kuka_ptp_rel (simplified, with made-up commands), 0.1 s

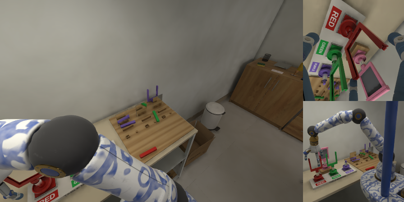R joints -48 29 5 83 -18 59 60, 456 395 1099, 30 1 -95, 95 0 30, 134, tips 0 -75 146, 66 38 147, -65 37 146. Torso joints 584. Base. Camera 9 102 1618, 62 -45 -65, -59 -81 0

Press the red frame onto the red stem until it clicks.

PTP_REL {A1 0.48, A2 0.36, A3 0.34, A4 -1.90, A5 0.86, A6 2.15, A7 -1.09}
GRIP(132.0)
SET_thumb({thumb_x 0.0, thumb_y 3.9, thumb_z 0.3})
SET_index({index_x -1.7, index_y -0.8, index_z 0.3})
SET_middle({middle_x 3.2, middle_y -1.6, middle_z 0.1})
